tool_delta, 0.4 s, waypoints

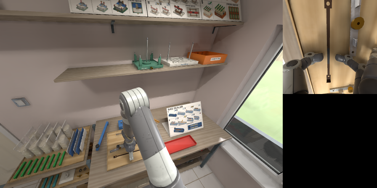R -94 873 433, -1 100 3, -21 -3 98, 33, tips 0 -31 158, 30 125 157, 0 26 160, -30 125 157. Base. Camera 886, 0 53 85, 100 0 0

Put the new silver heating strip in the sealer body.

R500501472500500500497t500503501i500501500m500500500r500499500 B500500500
